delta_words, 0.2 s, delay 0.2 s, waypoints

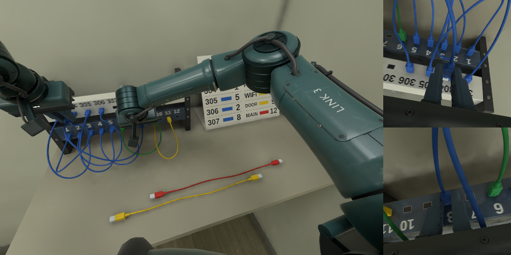R -182 350 456, -18 77 61, -96 0 -29, 13. L -335 244 347, -15 85 51, -96 0 -29, 13. Base. Head -17 39. Camera 445, 0 63 78, 100 0 0

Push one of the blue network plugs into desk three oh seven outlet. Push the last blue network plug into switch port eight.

R away 1 tipaway 1 close 6 L left 2 down 1 away 2 tipaway 0 close 6 B500500500 E503499
